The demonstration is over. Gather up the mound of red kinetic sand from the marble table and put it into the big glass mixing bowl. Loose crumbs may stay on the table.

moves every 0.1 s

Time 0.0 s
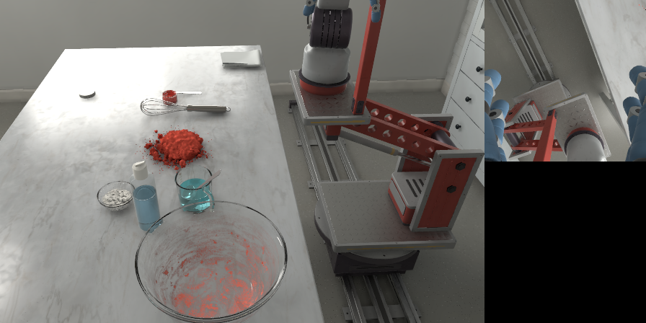C537 R555572485495598481405502532126t518426647i518574647m482574647r482426647e571508591

hold
Rt500498499i500503499m500503499r500497499
Rt500490495i500510495m500510495r500490495
Rt500481488i500520489m500520489r500480489
Rt500477483i500524484m500524484r500476484
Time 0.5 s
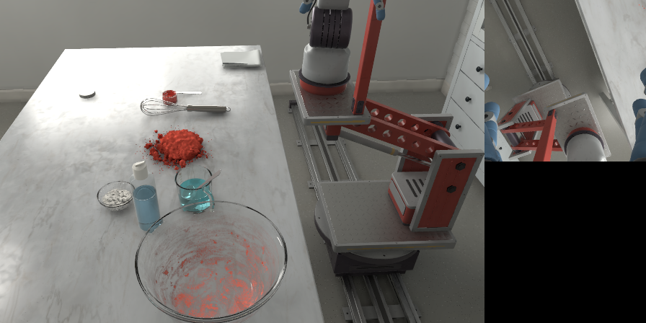C537 R555572485495598481405502532126t518412639i518587640m482587640r482413640e571508591

Rt500481485i500520486m500520486r500480486
Rt500490491
Rt500497497
hold
hold
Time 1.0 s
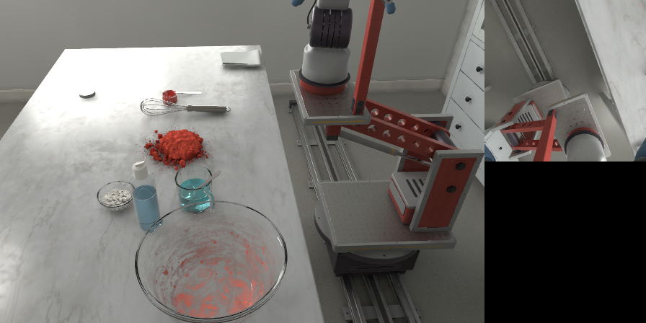C537 R555572485495598481405502532126t518399627i518602629m482602629r482398629e571508591

R495501500500501500500t500504503i500496503m500496503r500504503
R488504500500503500500t500505504i500494503m500494503r500506503
R477507499500505500500i500495503m500495503
R468509499499507501500t500504503i500496502m500496502r500504502
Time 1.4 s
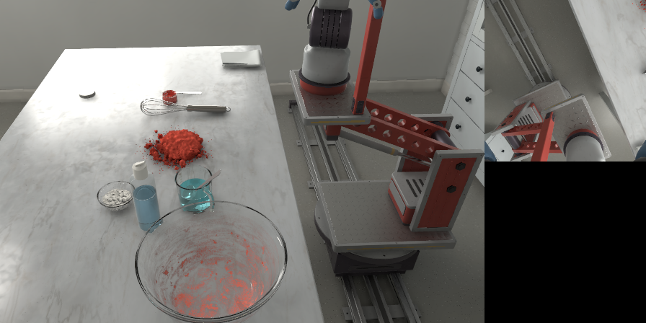C537 R549574485495598481407502537126t518403631i518597632m482597632r482404633e572508590

R458512498498509501500
R452514498497509502500t500506504i500492505m500492505r500507505
R447516498495509503500t500502501i500499501m500499501r500502501
R446516499493508504500i500499500m500499500
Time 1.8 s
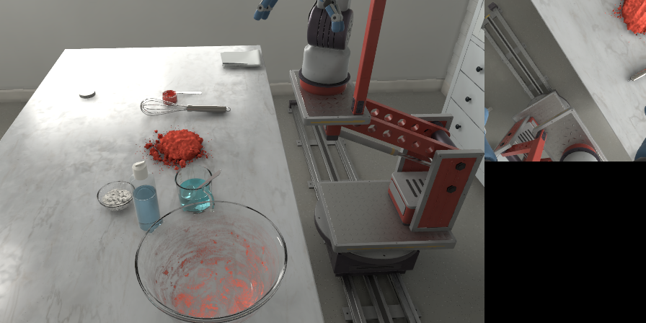C537 R531579484491597478412502547126t518408634i518592635m482592635r482408635e572508586

R446517499492508505500t500506504i500490505m500490505r500509505
R446516498492508506500t500499500i500500499m500500499r500501500
R447517498493507507500t500501501i500497502m500497502r500503502
R447518498493507507500t500498499i500504498m500504498r500496498
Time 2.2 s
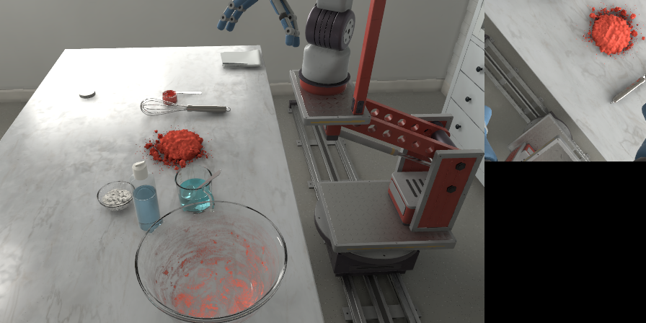C537 R505587483480593469418501557126t518409635i518590636m482590636r482411637e570508581

R448522497495507506500r500497498
R449525496497507504500
R452529494499507502500
R455533493499507501500
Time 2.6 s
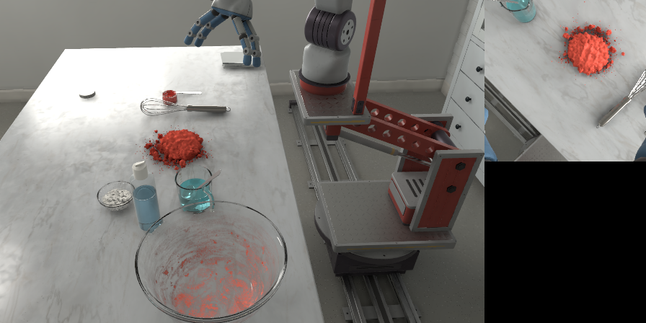C537 R487596482473591467423500564126t518409635i518591635m482591635r482408635e562508571

R459538492500506501500
R462542492500505501500
R467545491500504501500
R472548490499503501500
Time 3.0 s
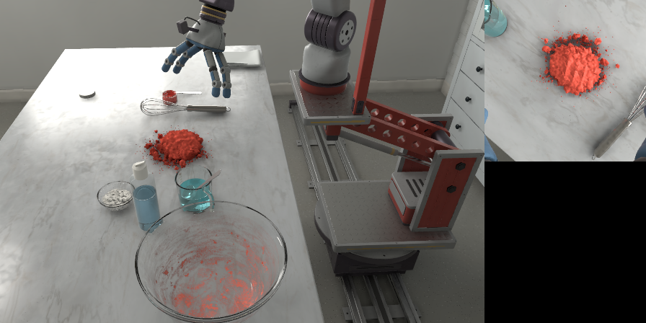C537 R469616479470591470429500570126t518409635i518591635m482591635r482408635e548512558

R478548490499502500500
R482547491500501500500
R487542492
R491536493
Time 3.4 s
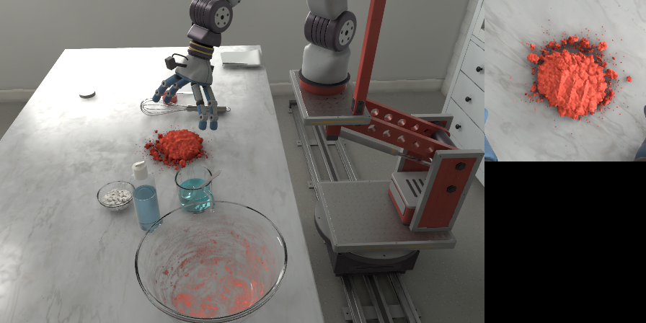C537 R463633475470591470430500571126t518409635i518591635m482591635r482408635e536519547

R494528495
R496520496
R498511498
R499505499
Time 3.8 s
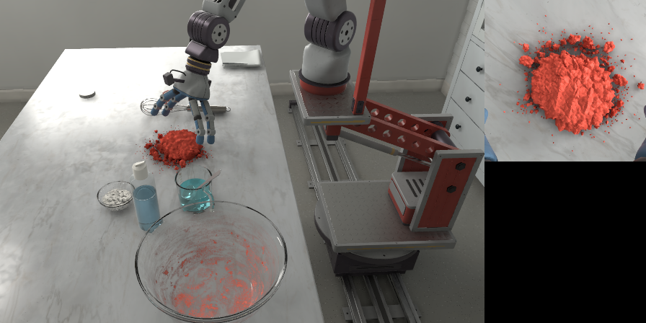C537 R461642474470590470430500571126t518409635i518591635m482591635r482408635e531522543

R500501500
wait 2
R500501500
R499503501500501500500
R499505502
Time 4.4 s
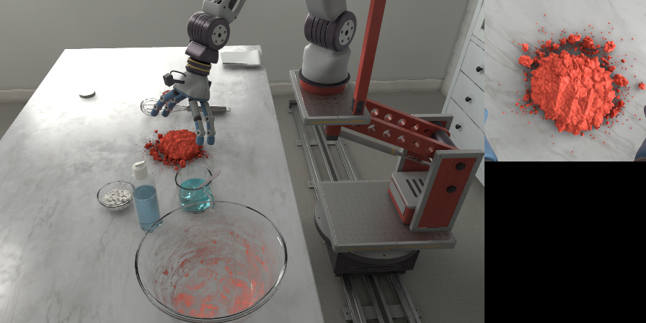C537 R460642474470590470430500571126t518409635i518591635m482591635r482408635e531523542

R499505502
R499505502
R499506501
R499506501
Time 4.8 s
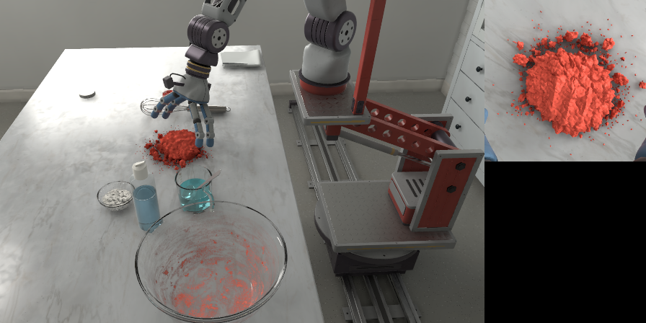C537 R460645474469590470430500572126t518409635i518591635m482591635r482408635e530523542

R499506501500501500500
R499505501
R499505501
R499505501
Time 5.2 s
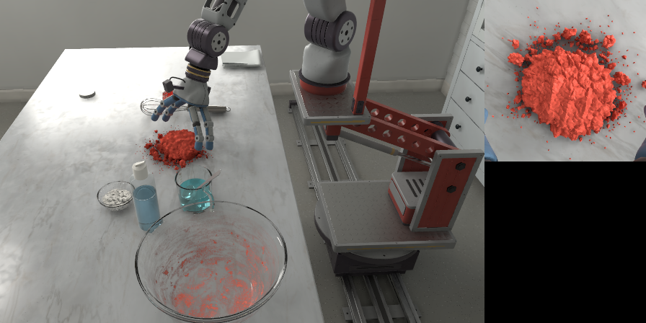C537 R460647475469590471431500572126t518409635i518591635m482591635r482408635e529524541

R499506501
R500506500
R500505500
R500505500
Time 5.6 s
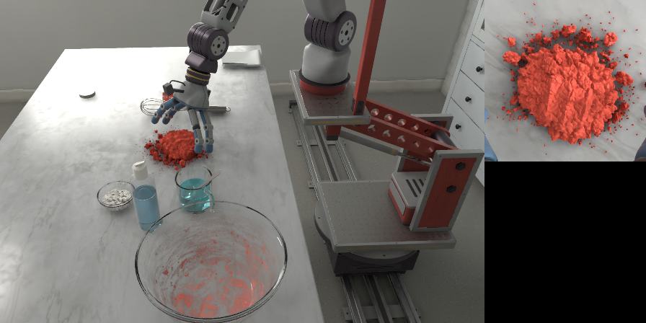C537 R460649475469590471431500572126t518409635i518591635m482591635r482408635e528525540

R500506500
R500506500
R500506500
R500505500
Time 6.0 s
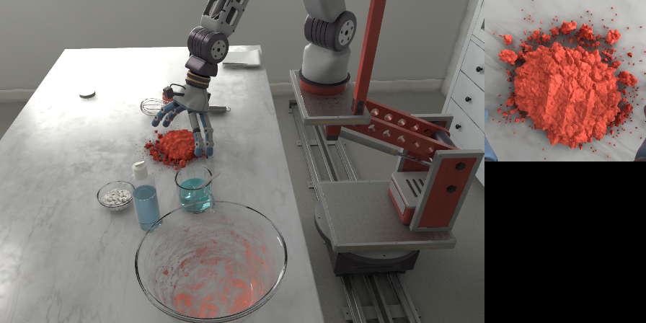C537 R459652475469590471431500572126t518409635i518591635m482591635r482408635e526526539

R500506500
R500506500
R500506500
R500505500
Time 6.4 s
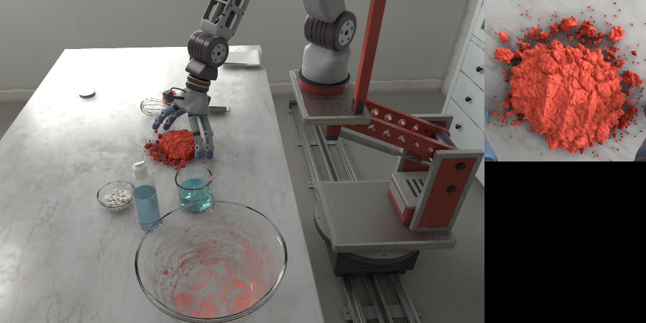C537 R459654475469590471431500572126t518409635i518591635m482591635r482408635e525527538

R500506500
R500506500
R500505500
R500500500
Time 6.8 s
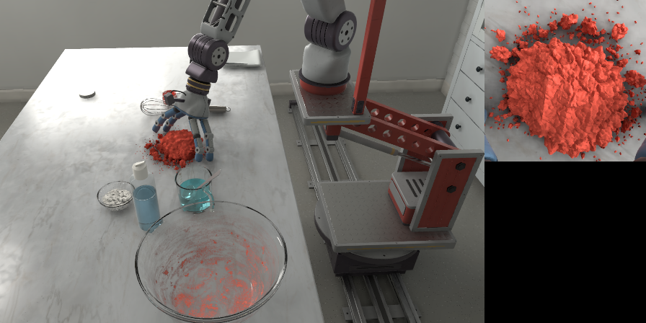C537 R459656475469590470431500572126t518409635i518591635m482592635r482408634e525528537

Rr500501501
hold
Rm500499500r500501501
hold
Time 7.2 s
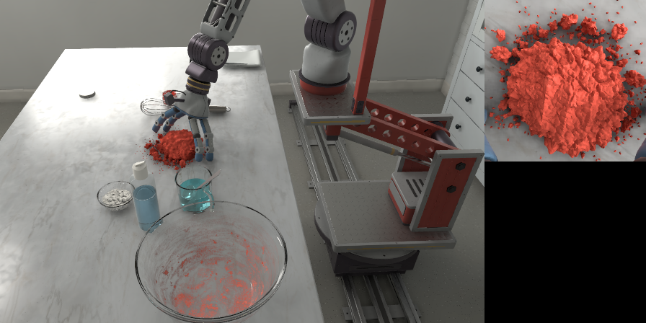C537 R459655475469590471431500572126t518408635i518591635m482592635r482408635e525528537

R500500500
R501498500t500502502i500496503m500497502r500503502
R501492500t500506504i500493505m500494504r500506504
R500488500t500509507i500490507m500491507r500509506
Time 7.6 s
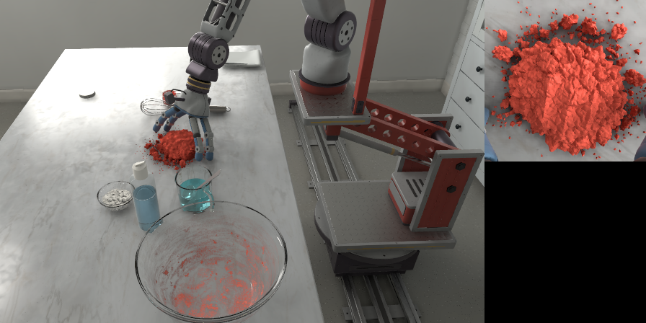C537 R460654475469590471431500572126t518411637i518588638m482590636r482410636e525527538

R499491500t500511507i500489507m500490507r500511507
Rt500510507i500488507m500490507r500511507
Rt500510505i500488505m500489506r500510506
Rt500508503i500488503m500489504r500510504
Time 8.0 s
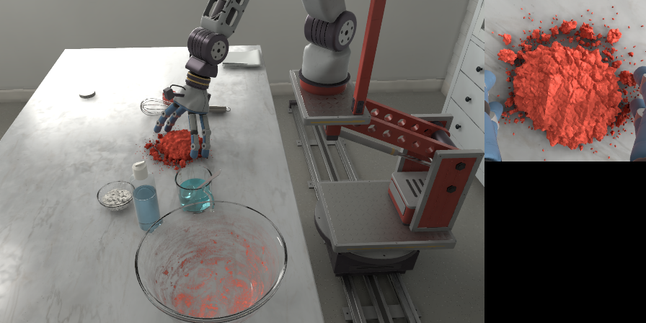C537 R459652475469590471431500572126t518423645i518575646m482578644r482422644e526526539

Rt500507501i500490501m500489502r500510502
Rt500505500i500490500m500490501r500510501
Rt500504500i500490499m500491500r500510500
Rt500505500i500489500m500490500r500510500
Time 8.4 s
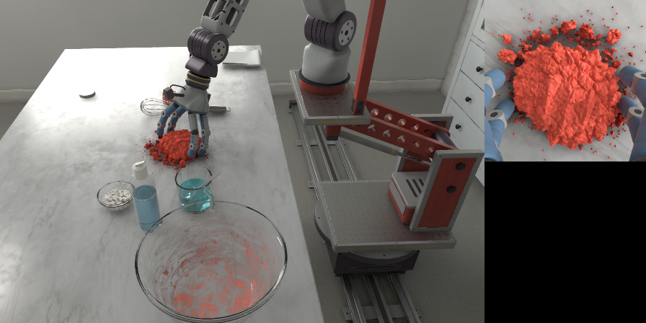C537 R459652475469590471431500572113t518432646i518561647m482566646r482435647e526526539

Rt500508500i500489500m500488500r500510500
Rt500510500i500489500m500487500r500511500
Rt500510500i500489500m500486501r500512500
Rt500509500i500489500m500498501r500513501
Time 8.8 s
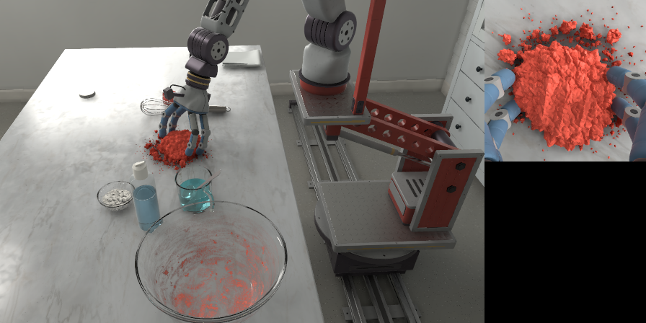C537 R459652475469590471431500572093t518441647i518550646m482558646r482443646e526526539

Rt500508500i500488500r500502501
Rt500508500i500488500
Rt500508500i500488500
Rt500509500i500501500
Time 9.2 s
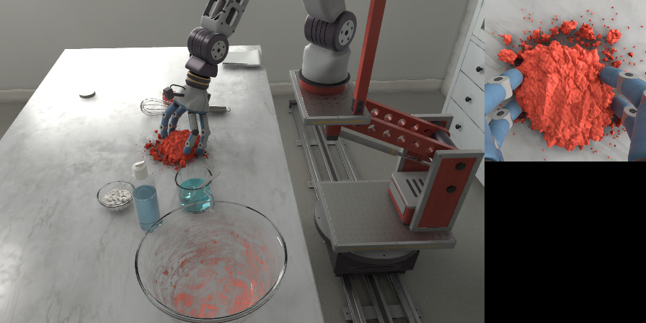C537 R459652475469590470431500572076t518450646i518542647m482558647r482444647e526526539

Rt500509500i500502500r500501500
Rt500509500
hold
Rt500507500
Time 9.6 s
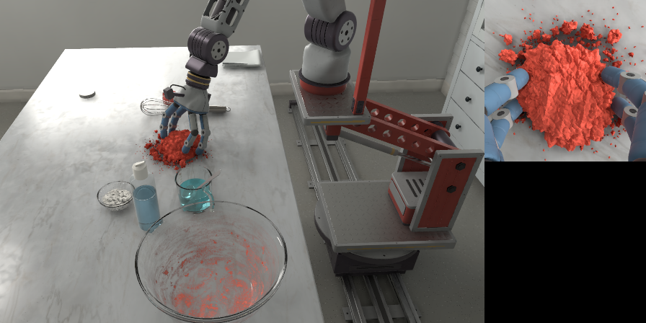C537 R460652475469590470431500572073t519456647i518545647m482558647r482445647e526526539

hold
hold
Rt500505500
hold
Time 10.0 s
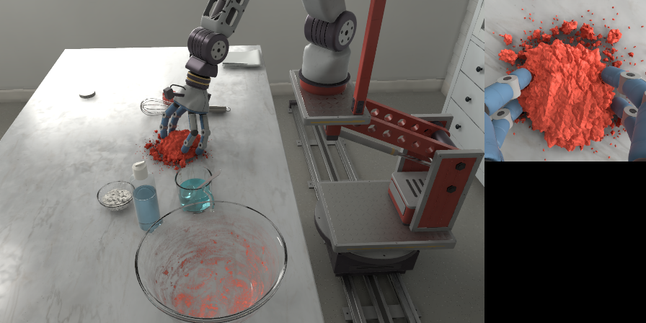C537 R460652475469590470431500572070t519458647i518545647m482558647r482445647e526526539

hold
Rt500505500
Rt500508500
Rt500510500
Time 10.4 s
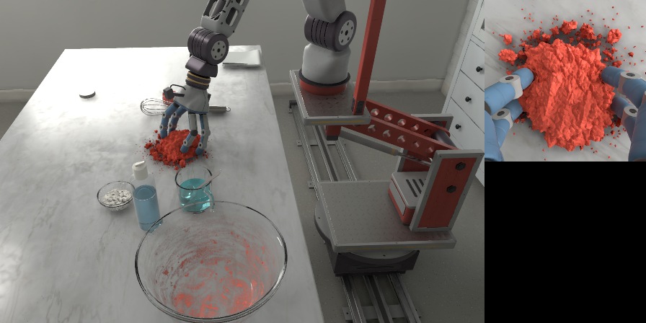C537 R460652475469590470431500572068t519461647i518545647m482558647r482445647e526526539

Rt500511500
Rt500503499i500493500m500492501r500508501
Rt500507498i500484499m500483501r500516501
Rt500511497i500477497m500476500r500523499
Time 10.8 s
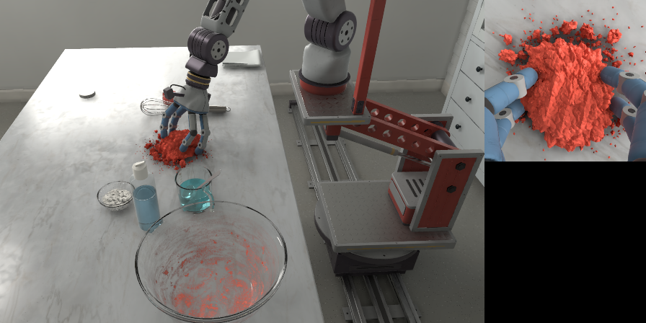C537 R460652475469590470431500572063t519464647i518544647m482557647r482447647e526526539

hold
Rt499512498i500482497m500481499r500520499
Rt499513497i500483496m500482498r500519498
Rt500513497i500483497m500483498r500518498
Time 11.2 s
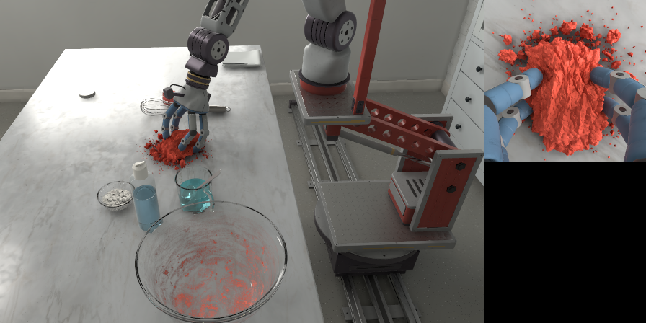C537 R459652475469590470431500572046t518471646i518533646m482544647r482458647e526526539

Rt500513497i500483496m500483498r500518497
Rt500512498i500483497m500484498
Rt500512498i500483497m500484498r500516498
R500496500t500512498m500484498r500516498
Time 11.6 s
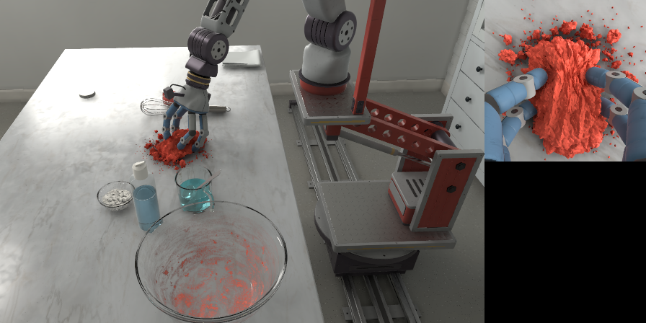C537 R459652475469590470431500572036t519475646i518528646m482539646r482464646e526526539

R500489500500500500500t500512497i500483496m500484497r500516497
R501482499t500512497i500483496m500484497r500516497
R501478499t500512497i500483496m500484497r500516497
R502473498t499512497
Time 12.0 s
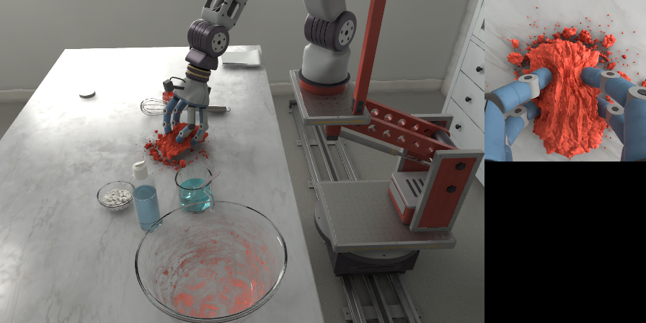C537 R460647475469590470431500572028t519479646i518524646m482535646r482467646e529524542

R503468496500499500500t499512496i500484495m500485497r500516496
R506462493500498500500t500512496i500484495m500485497
R509458490500497500500i500484495m500485497r500515496
R513454485499496501500m500485497r500515497
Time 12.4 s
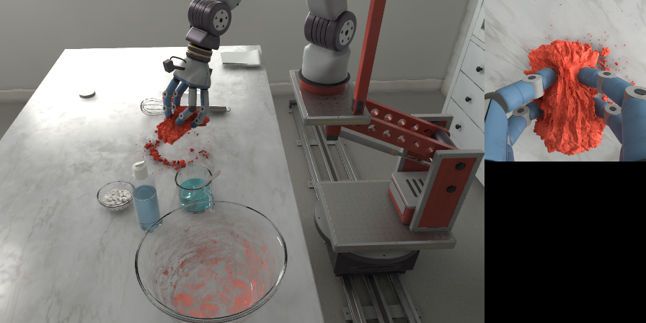C537 R462631472470590469429500571020t519484645i518520646m482532646r482471645e536519546

R517454481499495501500t500510497i500485495m500485497
R521455476500494500500t499510497i500485495r500514497
R524458473500494500500t499510497m500485497r500514497
R525463472500493500500t500510496i500485495r500514496
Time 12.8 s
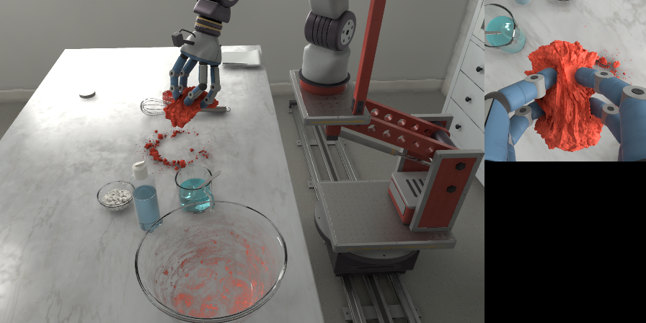C537 R470613462471590467424500565015t519486645i518517645m482530646r482473646e544515550

R525469473499493500500t500511496m500485496r500515496
R521475475499494500500i500486495
R518478479500495500500i500486495
R513484484500496500500r500514496
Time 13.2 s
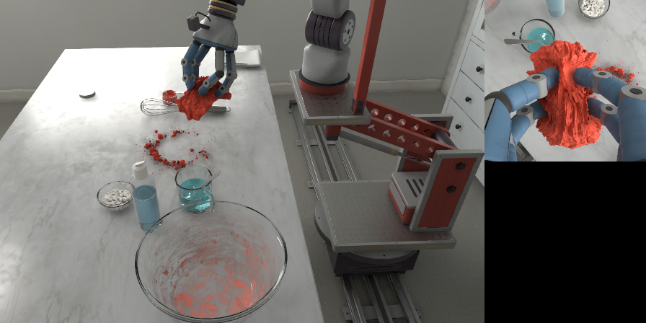C537 R479602453474590464419500559012t519488645i518516645m482528646r482475646e547515549

R510488489t500510496i500486495m500486496
R506493494
R503497498500499500500
R500499500i500486495r500514496
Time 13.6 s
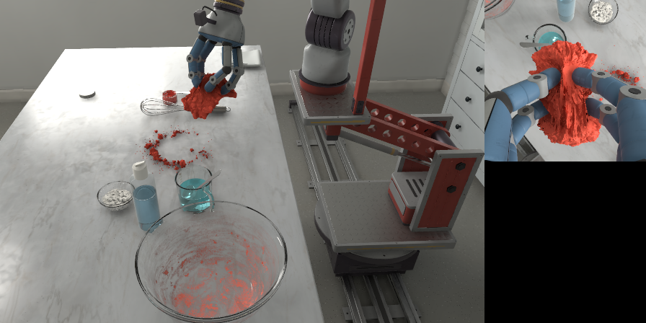C537 R482598449475590463417500556010t519489645i518515645m482526645r482476645e548515548

Rm500487497
Rt500510497
Rm500487497 B500502500
B500510500
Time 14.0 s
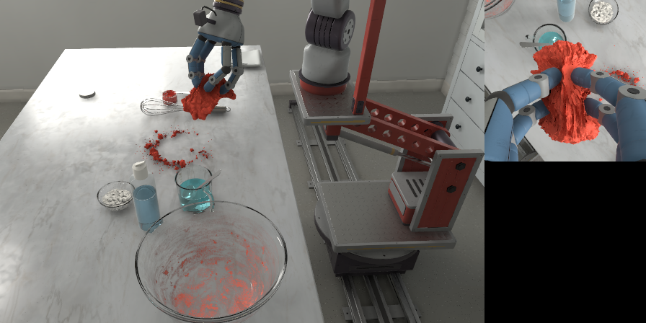C537 R482598449475590463417500556008t519490646i518514645m482525645r482478645e548515548

Rt499511496i500486495m500486496r500514496 B500521500
Ri500485495 B500533500
B499543500
Rt500511495i500485494m500486496r500514496 B499552500
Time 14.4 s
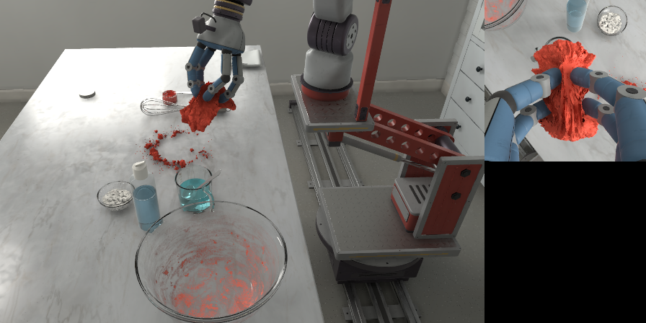C537 R483598439475589463417500556006t518491646i518513646m482525645r482479645e549515536

Ri500485494 B500559500
Rm500486496 B499565500
Ri500485494m500486496 B499568500
B500570500
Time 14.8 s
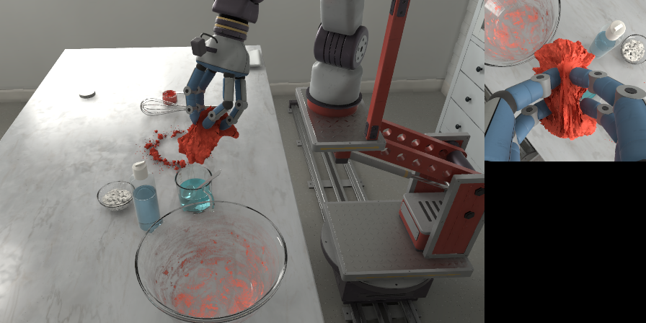C537 R485598410475589463417500556005t519491646i518512646m482523645r482480646e550515510

Rt500511495 B499569499
B498567500
Rm500487496 B499563500
Ri500485494r500513495 B500557500
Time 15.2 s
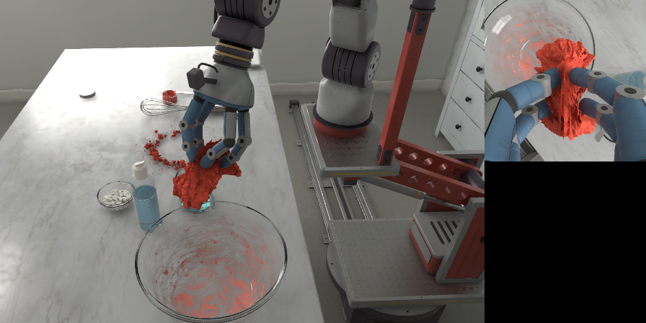C537 R486598382475590463417500556004t519491646i518512645m482522645r482481645e552515482

Rm500487496 B500549500
Rt500511495 B499540500
B499530500
B500519500
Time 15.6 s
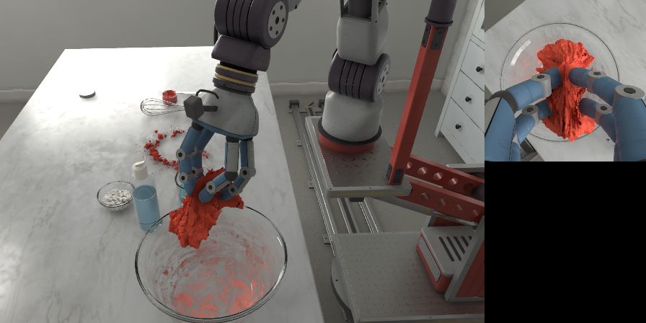C537 R487598364475590463417500556004t519491646i518511646m482522645r482481645e553515464

B500508500
hold
hold
Rr500512496
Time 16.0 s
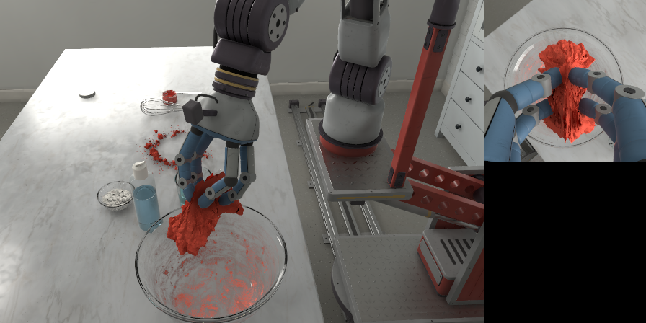C537 R487598363475590463417500556003t519492646i518511646m482521645r482482645e553515462

hold
hold
R500507499m500488496
R501515498
R501526496500499500500t500511495
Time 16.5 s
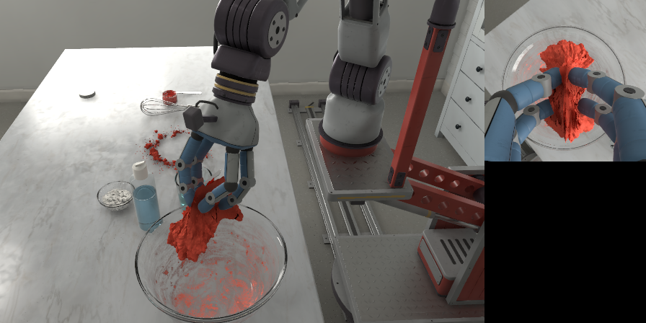C537 R487602362475590463417500556003t519492646i518511646m482521645r482483645e553515461

R501533496
R501543495r500511496
R501547496
R501547498500499500500
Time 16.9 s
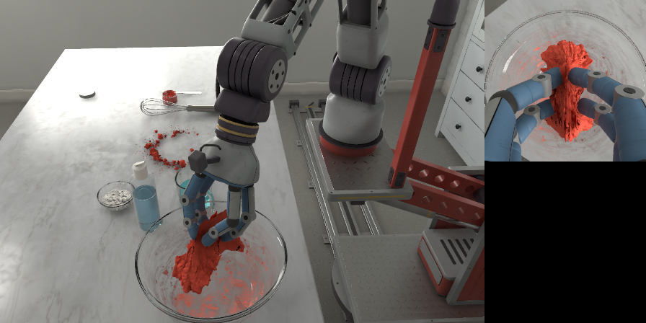C537 R488618360475590463416500555003t519492646i518511646m482520645r482483645e549518455

R500542499
R500534500
R500529500
R500523500i500485493
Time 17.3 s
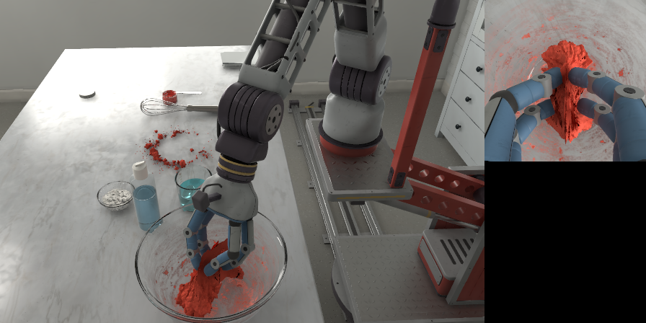C537 R488634360476590463416500554003t519492646i518511646m482520645r482484645e545522449

R500520500
R501517501
R500514501
R500509500m500489497
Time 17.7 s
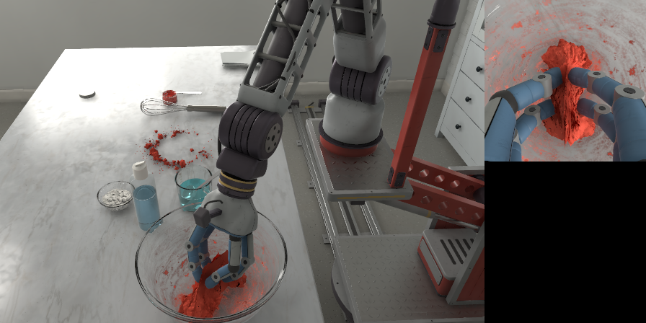C537 R488641360476589463416500554002t519493646i518511646m482519645r482484644e543525446

Ri500485494
hold
hold
R500500500t499510496i500486494
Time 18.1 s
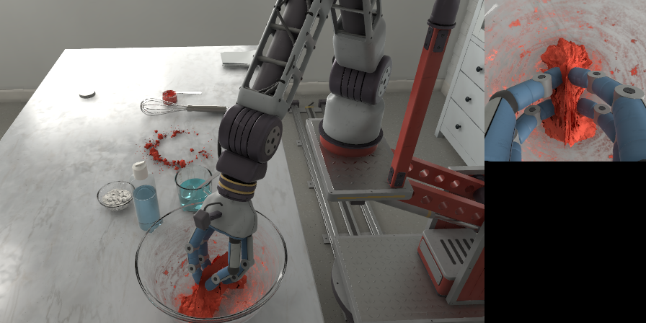C537 R487642360476589463416500554002t519492646i518511646m482519645r482484644e543525445

R500498500t499498500i500498498m500499500r500499500
R500497500t499474503i500523502m500518502r500479503
Rt500458501i500539501m500531501r500465502
Ri500539501m500530501r500467501
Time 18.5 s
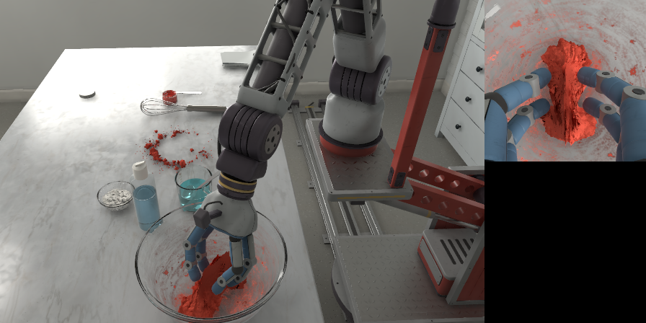C537 R488641360476590463416500554042t518470649i518528648m482533647r482468647e543525446

R500500500t500478498
hold
Rm500503500
Rr500499500
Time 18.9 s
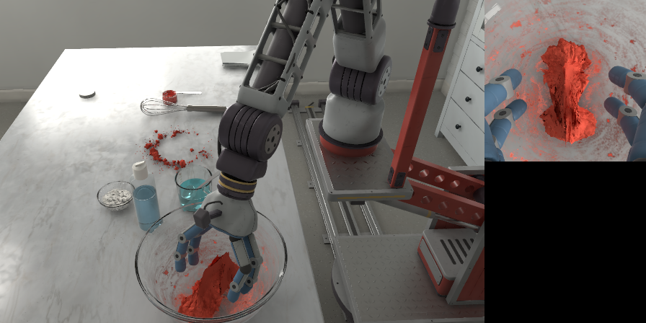C537 R488641360476590463416500554088t518448647i518552647m482552647r482447646e543525446

R500499500t500499500
R501495501
R502489503
R503482505
